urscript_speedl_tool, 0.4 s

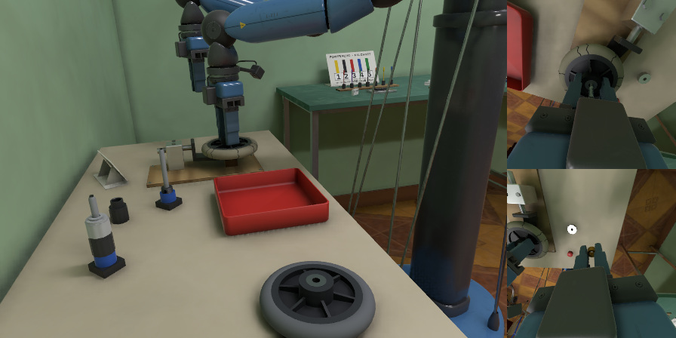R -150 135 993, 0 100 0, -42 0 91, 15. L -68 223 809, 0 100 0, -42 0 91, 36. Base. Camera 298, -2 35 94, 100 6 0

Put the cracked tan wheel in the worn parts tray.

speedl(in_tool([0.000, 0.000, 0.000, 0.00, 0.00, 0.00]), a=5) # right
rq_move(255) # right
speedl(in_tool([0.002, 0.001, -0.108, 0.00, 0.00, 0.00]), a=5) # left
rq_move(254) # left
set_base([0.000, 0.000, 0.000])
